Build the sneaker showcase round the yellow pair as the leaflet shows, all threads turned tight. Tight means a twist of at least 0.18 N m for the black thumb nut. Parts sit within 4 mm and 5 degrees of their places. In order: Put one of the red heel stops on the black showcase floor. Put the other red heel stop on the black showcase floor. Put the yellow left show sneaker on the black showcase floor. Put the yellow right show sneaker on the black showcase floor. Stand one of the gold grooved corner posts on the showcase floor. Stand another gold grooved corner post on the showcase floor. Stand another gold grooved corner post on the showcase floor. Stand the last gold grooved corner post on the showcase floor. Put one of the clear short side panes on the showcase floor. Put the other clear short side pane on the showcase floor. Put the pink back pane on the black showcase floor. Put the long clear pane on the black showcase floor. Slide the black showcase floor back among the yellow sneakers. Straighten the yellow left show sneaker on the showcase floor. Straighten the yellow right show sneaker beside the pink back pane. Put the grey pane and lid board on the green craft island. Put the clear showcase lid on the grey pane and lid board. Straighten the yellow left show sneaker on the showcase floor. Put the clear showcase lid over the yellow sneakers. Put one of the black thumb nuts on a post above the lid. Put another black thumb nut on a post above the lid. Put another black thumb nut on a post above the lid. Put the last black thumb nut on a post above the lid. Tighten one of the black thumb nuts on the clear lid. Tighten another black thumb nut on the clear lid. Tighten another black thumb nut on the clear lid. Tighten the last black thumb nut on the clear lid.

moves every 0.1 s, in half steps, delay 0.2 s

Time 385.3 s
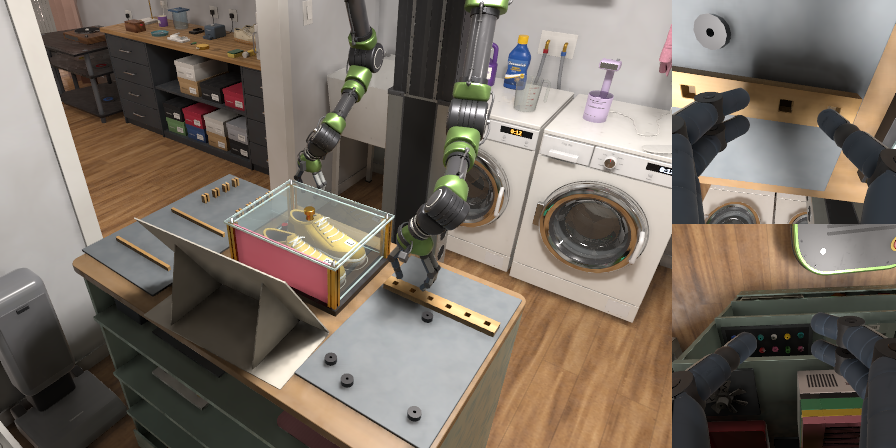C533 R478728652500600500584500446042t500470645i512529647m488529647e528623704 L549701498503600499416504555053t500535645i512466646m488466646e587626570

B515541488
R508496489 L511506488 B516544487
B515540488
B510527492
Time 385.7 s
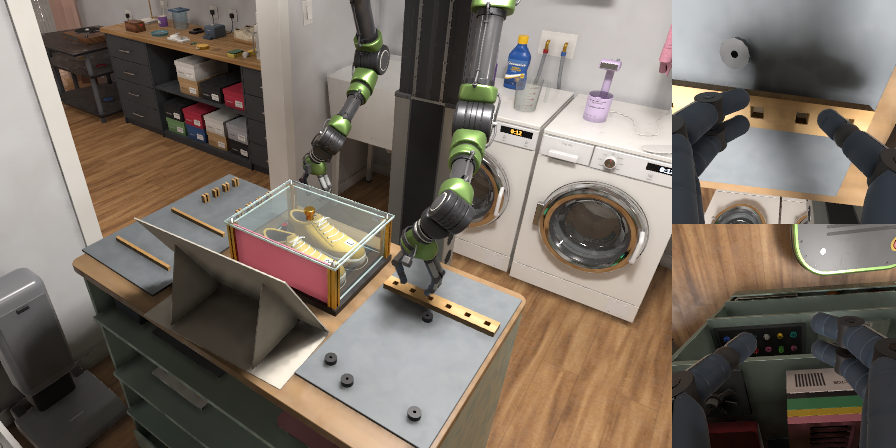C533 R483728647501600499583499444042t500470645i512529647m488529647e536623696 L551700492504600498417504556053t500535645i512466646m488466646e593626559

B504510497
R491504516498500500500
hold
hold
